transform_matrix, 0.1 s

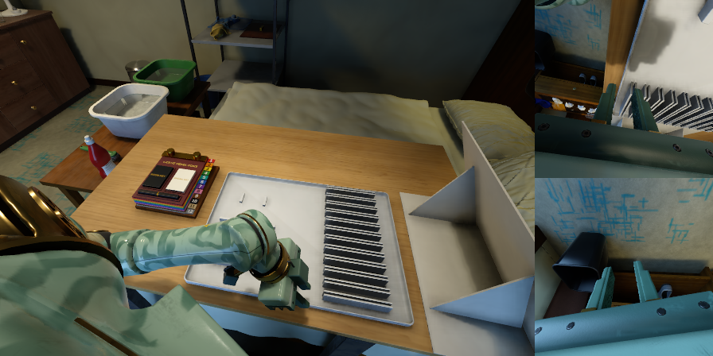R 23 -443 456, 10 -41 -91, 79 59 -18, 30. L 314 105 847, 24 -44 -86, 88 47 1, 24. Base. Head 39 46. Camera 134 51 1360, 54 44 -72, 63 -78 0
right matrix: -0.610 0.786 0.101 0.023 0.693 0.591 -0.413 -0.443 -0.384 -0.182 -0.905 0.456; gripper: 0.030
left matrix: -0.406 0.881 0.242 0.314 0.764 0.472 -0.440 0.105 -0.502 0.006 -0.865 0.847; gripper: 0.024
base: 0.000 0.000 0.000
head: 0.681 0.802

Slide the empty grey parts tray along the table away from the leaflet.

left matrix: -0.405 0.882 0.242 0.315 0.764 0.471 -0.441 0.100 -0.503 0.006 -0.864 0.825; gripper: 0.023
head: 0.679 0.803
